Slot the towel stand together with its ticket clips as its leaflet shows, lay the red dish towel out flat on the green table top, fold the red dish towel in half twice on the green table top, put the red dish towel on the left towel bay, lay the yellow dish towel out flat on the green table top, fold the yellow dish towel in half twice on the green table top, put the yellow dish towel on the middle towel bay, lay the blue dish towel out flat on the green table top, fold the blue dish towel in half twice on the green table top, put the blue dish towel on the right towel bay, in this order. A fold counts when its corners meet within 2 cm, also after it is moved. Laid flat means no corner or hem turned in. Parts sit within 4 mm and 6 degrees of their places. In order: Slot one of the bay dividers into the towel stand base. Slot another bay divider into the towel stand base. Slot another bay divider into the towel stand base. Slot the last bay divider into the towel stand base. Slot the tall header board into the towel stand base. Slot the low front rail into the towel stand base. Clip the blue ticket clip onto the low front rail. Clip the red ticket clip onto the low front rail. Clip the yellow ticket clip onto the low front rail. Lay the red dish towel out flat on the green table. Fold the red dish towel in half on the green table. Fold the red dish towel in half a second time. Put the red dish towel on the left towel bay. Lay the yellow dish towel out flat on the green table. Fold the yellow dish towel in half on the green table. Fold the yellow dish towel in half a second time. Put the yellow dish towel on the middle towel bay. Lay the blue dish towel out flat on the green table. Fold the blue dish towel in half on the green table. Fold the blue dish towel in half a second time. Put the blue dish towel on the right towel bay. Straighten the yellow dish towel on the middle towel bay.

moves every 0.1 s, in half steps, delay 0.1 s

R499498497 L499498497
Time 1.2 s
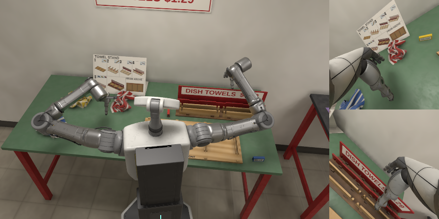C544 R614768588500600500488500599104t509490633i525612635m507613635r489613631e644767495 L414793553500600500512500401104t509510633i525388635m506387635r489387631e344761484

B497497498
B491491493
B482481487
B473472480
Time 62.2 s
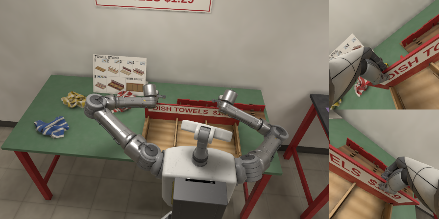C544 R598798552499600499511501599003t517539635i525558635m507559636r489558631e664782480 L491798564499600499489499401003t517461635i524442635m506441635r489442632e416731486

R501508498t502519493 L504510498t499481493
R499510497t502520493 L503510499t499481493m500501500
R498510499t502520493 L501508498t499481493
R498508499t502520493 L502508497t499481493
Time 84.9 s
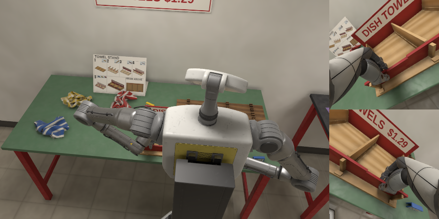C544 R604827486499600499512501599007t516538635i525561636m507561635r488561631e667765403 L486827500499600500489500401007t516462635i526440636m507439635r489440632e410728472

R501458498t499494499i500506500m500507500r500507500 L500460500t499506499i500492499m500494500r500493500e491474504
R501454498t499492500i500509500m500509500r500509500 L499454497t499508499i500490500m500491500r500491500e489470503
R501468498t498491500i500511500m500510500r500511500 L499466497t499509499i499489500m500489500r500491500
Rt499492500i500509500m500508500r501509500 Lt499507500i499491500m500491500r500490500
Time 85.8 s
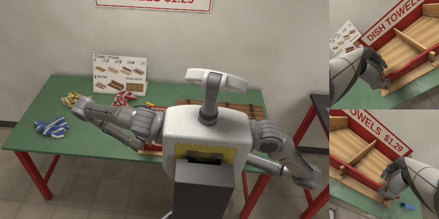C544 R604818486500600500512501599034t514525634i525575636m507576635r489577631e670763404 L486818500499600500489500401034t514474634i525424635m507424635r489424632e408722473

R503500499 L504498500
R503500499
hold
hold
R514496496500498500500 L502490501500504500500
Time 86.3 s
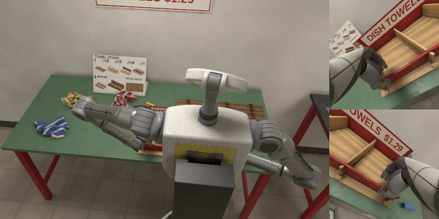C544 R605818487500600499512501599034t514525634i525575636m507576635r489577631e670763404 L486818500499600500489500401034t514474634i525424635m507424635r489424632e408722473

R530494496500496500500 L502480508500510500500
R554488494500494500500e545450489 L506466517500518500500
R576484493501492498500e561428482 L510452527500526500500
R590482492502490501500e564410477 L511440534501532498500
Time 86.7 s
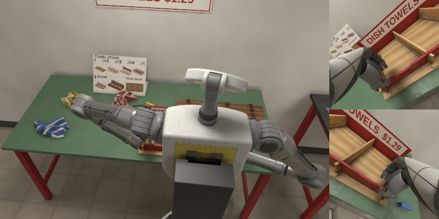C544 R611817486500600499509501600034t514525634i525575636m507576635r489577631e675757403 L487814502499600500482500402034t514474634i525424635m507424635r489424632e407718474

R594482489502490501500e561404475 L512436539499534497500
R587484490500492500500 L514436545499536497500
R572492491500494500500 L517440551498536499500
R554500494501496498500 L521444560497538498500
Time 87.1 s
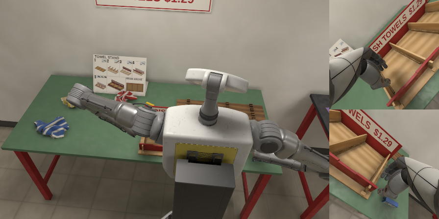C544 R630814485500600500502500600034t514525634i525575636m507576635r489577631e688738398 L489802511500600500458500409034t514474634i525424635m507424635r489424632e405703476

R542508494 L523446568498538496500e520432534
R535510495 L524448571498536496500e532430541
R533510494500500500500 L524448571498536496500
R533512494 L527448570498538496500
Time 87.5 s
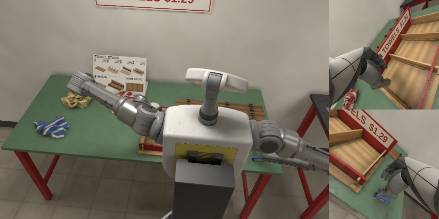C544 R640815484500600500500500600034t514525634i525575636m507576635r489577631e691730395 L494790525501600498434499425034t514474634i525424635m507424635r489424632e409688483

R533512494 L527448570498538496500
R532510493 L527448570497536498500
R532510493 L526448572497536498500
R531512495 L527448573497536498500
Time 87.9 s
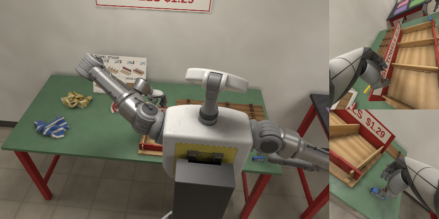C544 R647818483500600500500500600034t514525634i525575636m507576635r489577631e692727393 L499780541503600495416499446034t514474634i525424635m507424635r489424632e422672494

R526514494 L528448576497536498500e593458551
R517516494 L532452581497536498500e585492549
R509518496 L531458582496536500500e575520545
R503520499 L532460585496534500500e573542546
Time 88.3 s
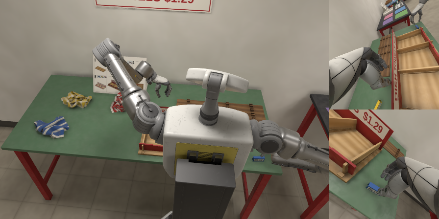C544 R653821483500600500500500600034t514525634i525575636m507576635r489577631e692727391 L505769558503600491404500471034t514474634i525424635m507424635r489424632e440662505

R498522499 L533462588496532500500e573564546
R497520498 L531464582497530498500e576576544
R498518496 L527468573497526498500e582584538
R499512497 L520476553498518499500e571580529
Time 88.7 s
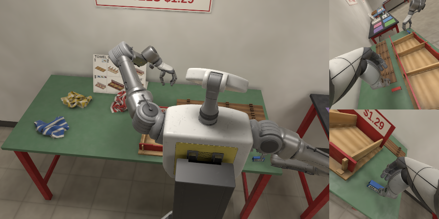C544 R654826483500600500500500600034t514525634i525575636m507576635r489577631e690731391 L512761577500599487400500496034t514474634i525424635m507424635r489424632e455673515

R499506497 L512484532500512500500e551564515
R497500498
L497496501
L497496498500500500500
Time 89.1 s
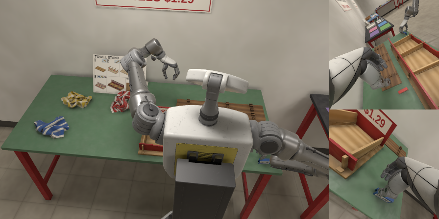C544 R654828483500600500500500600034t514525634i525575636m507576635r489577631e690733390 L516758586499599486400500506034t514474634i525424635m507424635r489424632e466685519

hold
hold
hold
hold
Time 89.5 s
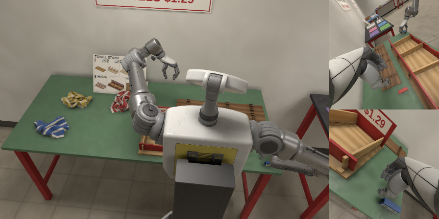C544 R654828483500600500500500600034t514525634i525575636m507576635r489577631e690733391 L516757586499599486400500506034t514474634i525424635m507424635r489424632e466685519

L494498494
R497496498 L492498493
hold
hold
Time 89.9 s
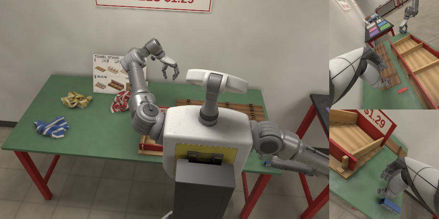C544 R654828483500600500500500600034t514525634i525575636m507576635r489577631e690733390 L515757585499599486400500506034t514474634i525424635m507424635r489424632e466685519

hold
R506498494
R516498488
R531496478500502500500
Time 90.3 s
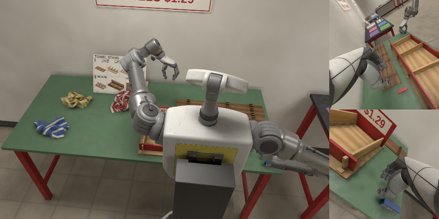C544 R654828483500600500500500600034t514525634i525575636m507576635r489577631e690732390 L515757585499599486400500506034t514474634i525424635m507424635r489424632e466685519

R544494472
R549494471500502500500 L498498496
R549496471500502500500
R543500474500502500500
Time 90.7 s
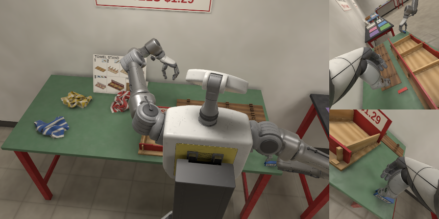C544 R663827478500600500502500600034t514525634i525575636m507576635r489577631e691727386 L515757585499599486400500506034t514474634i525424635m507424635r489424632e466685519

R532506481500502500500
R518514489
R506520494
R499522497
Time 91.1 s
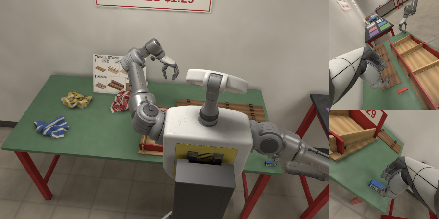C544 R670829474500600500503500600034t514525634i525575636m507576635r489577631e691726382 L515757585499599486400500506034t514474634i525424635m507424635r489424632e466685519

R498522499
R497522498
R497520498
R498514499
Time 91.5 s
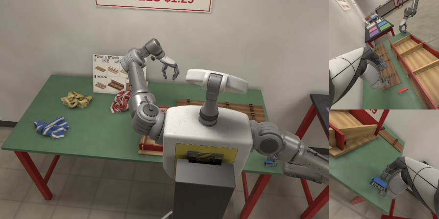C544 R671834474500600500503500600034t514525634i525575636m507576635r489577631e689731382 L515758585499599486400500506034t514474634i525424635m507424635r489424632e466685519

R499508497
R499504497
hold
hold
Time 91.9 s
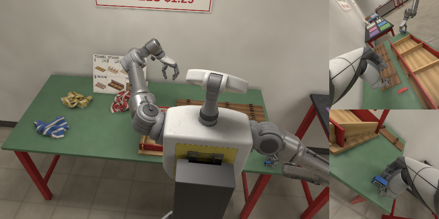C544 R671837474500600500503500600034t514525634i525575636m507576635r489577631e688733382 L515757585499599486400500506034t514474634i525424635m507424635r489424632e466685519

hold
Rt501505500i500495500m500496500r500497500
Rt501506500i500494500m500495500r500496500
Rt501506500i500494500m500495500
Rt501505500i500494500m500495500r500496500
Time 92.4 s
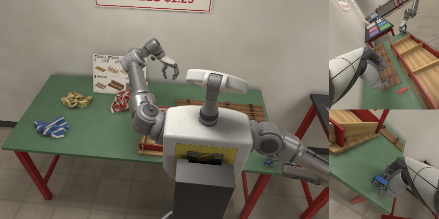C544 R671837474500600500503500600025t515530634i525571636m507572635r489574631e688733382 L515757585499599486400500506034t514474634i525424635m507424635r489424632e466685519

Rt501504500i500494500m500495500r500496500
Rt501504500i500494500m500495500r500496501
Rt501504500i500494500m500495500r500496500
Rt500500499i500498500m500495500r500496500
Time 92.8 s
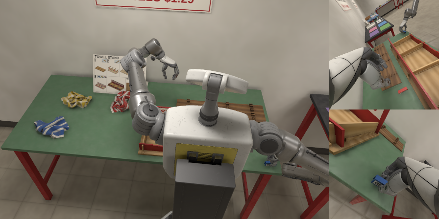C544 R671837474500600500503500600016t516534635i525565636m507566636r489569631e688733382 L515757585499599486400500506034t514474634i525424635m507424635r489424632e466685519

Ri500499499m500494500r500495500
Rt501506498i499495498m500499499r500493500
Rt501513498i499493498m500500499r500492500
Rt502518495i499490497m500499498
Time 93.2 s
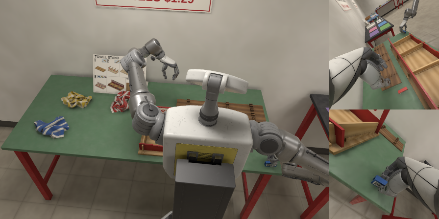C544 R671837474500600500503500600014t516533634i525563636m507563636r489563631e688733382 L515757585499599486400500506034t514474634i525424635m507424635r489424632e466685519

Rt502518495m500497498r500498499
Rt502517495i498490497r500496498
Rt502516495
Rt502516495r500497499
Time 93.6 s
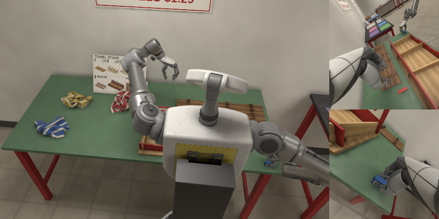C544 R671837474500600500503500600013t516534634i525563636m507563635r489562632e688733382 L515757585499599486400500506034t514474634i525424635m507424635r489424632e466685519

Rt502516495m500498499
R497494498t502516495
R497486498t502516495
R497474498t502516495
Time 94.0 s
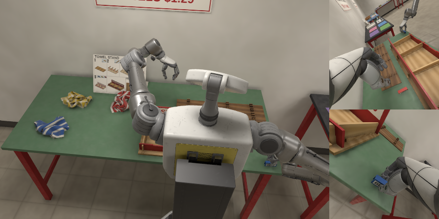C544 R670836474500600500503500600013t516535634i525563636m507563635r489562632e688733382 L515757585499599486400500506034t514474634i525424635m507424635r489424632e466685519

R493458500500502500500t502516495
R482444503500504500500t501516495i499490496e519458511
R468434507500506500500t501516495r500496499e520456514
R456428509500506500500t501516495e517460514
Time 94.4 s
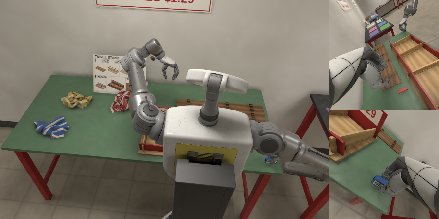C544 R668827475500600500505500600013t516534634i525563636m507563635r489562632e690726382 L515757585499599486400500506034t514474634i525424635m507424635r489424632e466685519

R447428511500506500500t501516496m499498500r500496498e514468520
R436440514500506500500t501516496e510486522
R427456516500506500500t501516496e503514527
R418474515t502516495m500499499r500497499e494540527
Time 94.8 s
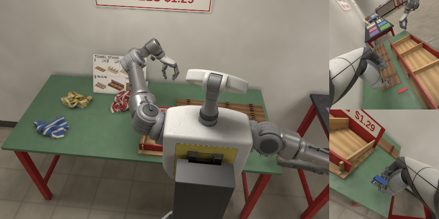C544 R656813477500600500510500600013t516534635i525563636m506563635r489562631e693720385 L515757585499599486400500506034t514474634i525424635m507424635r489424632e466685519

R410488516t502516495e486562529
R406494515t502516495e478574534
R406496515t501516495e472582537
R403498516t501516495e465586540
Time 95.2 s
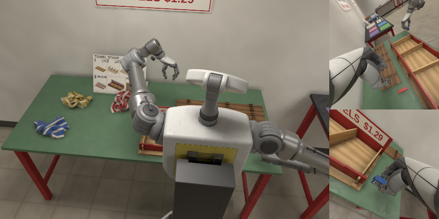C544 R637811481500600500511500599013t516534635i525563636m506564635r489562632e690731390 L515757585499599486400500506034t514474634i525424635m507424635r489424632e466685519

R403500516t501516495e458586545
R405498517t501516495e453584547
R406498515t501516495e447582548
R409500515t501516495e443578551
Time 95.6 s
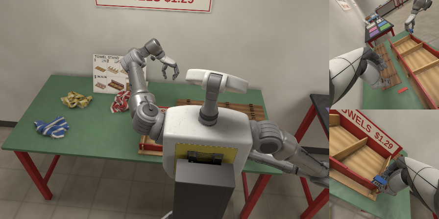C544 R619811484500600500511500599013t516535635i525563636m506564635r489562632e681750398 L515757586499599486400500506034t514474634i525424635m507424635r489424632e466685519

R414502513t501516495m500499500e443570548
R429508512t501516495e448556539
R449514508t501516495r500496498e459538527
R468520503t501516495e473524515
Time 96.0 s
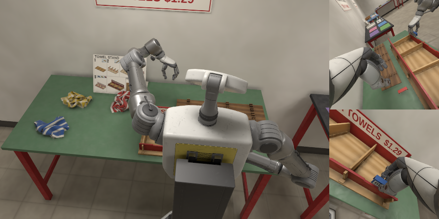C544 R600813487500600499511501599013t516535635i525563636m506564635r489562632e669765407 L515757586499599486400500506034t514474634i525424635m507424635r489424632e466685519

R481522501502500501500t501516495e482516508
R488520500t501516495r500497499
R494514499t501516495
R498508499t501516495
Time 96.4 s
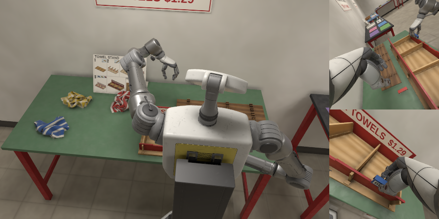C544 R596817488500600500511500599013t516535635i525563636m506564635r489562631e664769408 L515758585499599486400500506034t514474634i525424635m507424635r489424632e466685519

Rt501516495
Rt501516495
R499498497t501516495
Rt501516495
R499500497t501516495
R501502498501496498500t501516495r500496498
R501506498t501516495
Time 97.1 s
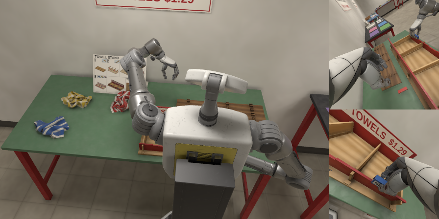C544 R596818488500600500511500599013t516535635i525563636m506564635r489563632e664769408 L515758585499599486400500506034t514474634i525424635m507424635r489424632e466685519

R501508498t501516495i498489496
R499510497500498500500t501516495r500497499
R499510497t501516495
R499510497t501516495
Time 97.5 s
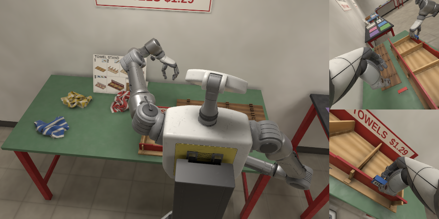C544 R596820488500600500509500600013t516535635i525563636m506564635r489562631e664769408 L515758586499599486400500506034t514474634i525424635m507424635r489424632e466685519

R499510497t501516495
R499510497t501516495
R499510497t501516495
R499510497t501516495
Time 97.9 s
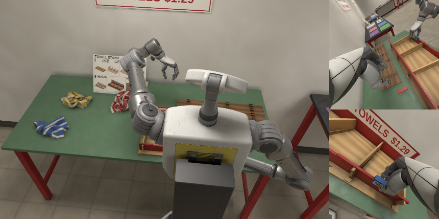C544 R596822487500600500508500600013t516535635i525563636m506564635r489563631e664769407 L515758585499599486400500506034t514474634i525424635m507424635r489424632e466685519

R499510497t501516495
R501510498t501516495
R500510500t501516495
R498510499t501516495
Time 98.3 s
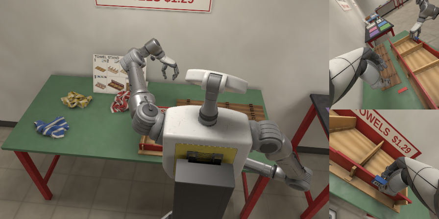C544 R596825487500600500508500600013t516535635i525563636m506564635r489563631e663770406 L515758586499599486400500506034t514474634i525424635m507424635r489424632e466685519

R499508497t501516495
R499508497t501516495
Rt501516495
Rt501516495
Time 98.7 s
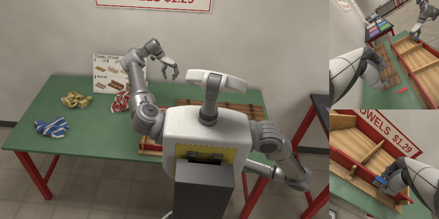C544 R596826488500600501508499600013t516535635i525563636m506564635r489563631e663770406 L515757585499599486400500506034t514474634i525424635m507424635r489424632e466685519

R500498500t501516495
Rt501516495
Rt501516495
R499500497t501516495
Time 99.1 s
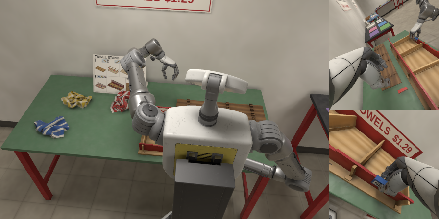C544 R596826488500600500508500600013t516534635i525563636m506564635r489563631e663770406 L515758586499599486400500506034t514474634i525424635m507424635r489424632e466685519

Rt501516495
Rt501516495
Rt500508498i499495498m500499500r500498499
R499498497t500499500i500499500m500499500r500499500
Ri500501500m500501500r500501500
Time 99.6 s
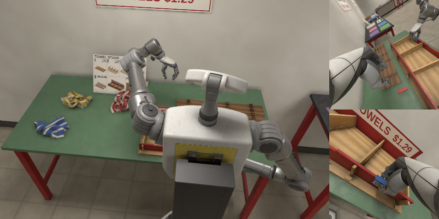C544 R596826488500600500508500600013t516534635i525563636m506564635r489563631e663770406 L515757586499599486400500506034t514474634i525424635m507424635r489424632e466685519

hold
R501490498t500500499i500501500m500502500r500502500
R501476498t500499500i500501500m500502500r500502500
R498462499t499495500i500505500m500505500r500505500
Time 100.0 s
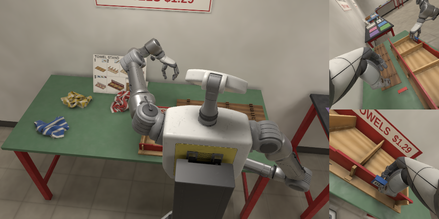C544 R596825487500600500508500600017t516532634i525565636m506565635r489564632e663770406 L515758586499599486400500506034t514474634i525424635m507424635r489424632e466685519

R498450499t499493500i500510499m500508500r500510500
R498458499t499491500i500512500m500511500r500512500
R499478497i499510500m500509500r500510500
hold
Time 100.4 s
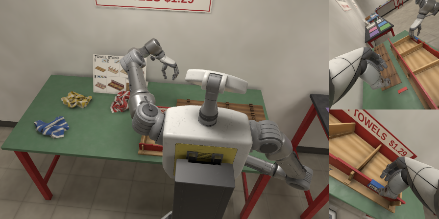C544 R596817488500600500508499600034t514525634i525575636m506575635r489575632e664769407 L515757586499599486400500506034t514474634i525424635m507424635r489424632e466685519

Rt500499500
hold
hold
R507490504e511490513
R516478509
